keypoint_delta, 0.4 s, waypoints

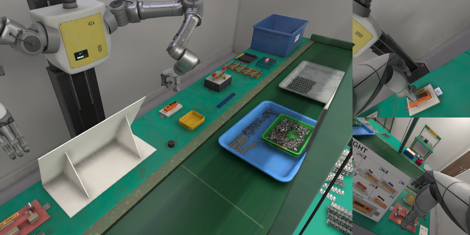R -473 502 523, 0 100 0, 76 0 -65, 104, tips 9 -10 133, 25 112 135, 7 113 135, -11 113 131. L -25 683 1092, -2 100 1, 78 3 -62, 18, tips 16 -27 122, 17 -75 124, 7 -47 80, -11 -44 71. Base. Camera 1552, 0 62 78, 100 0 0

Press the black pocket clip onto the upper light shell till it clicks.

R500500500500500500500500499 L489477509503501498493500506t499504500i499496500m500500499r500500499 B500500500
